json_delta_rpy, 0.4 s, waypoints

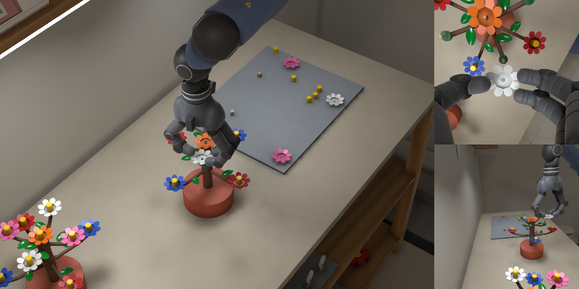R 762 150 246, -4 0 -100, -100 3 4, 32, tips 0 -33 160, 15 23 161, -15 21 160. Base. Camera 307 1153 1390, 27 -65 -71, -93 -36 -3

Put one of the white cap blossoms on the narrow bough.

{"arm": {"position": {"x": 0.6, "y": -21.0, "z": -14.9}, "rotation": {"roll": 0.0, "pitch": 0.1, "yaw": -1.3}, "grip": 0.11, "thumb": {"thumb_x": 0.0, "thumb_y": 4.7, "thumb_z": -2.4}, "index": {"index_x": 0.0, "index_y": -4.3, "index_z": -2.0}, "middle": {"middle_x": 0.0, "middle_y": -2.8, "middle_z": -1.5}}}
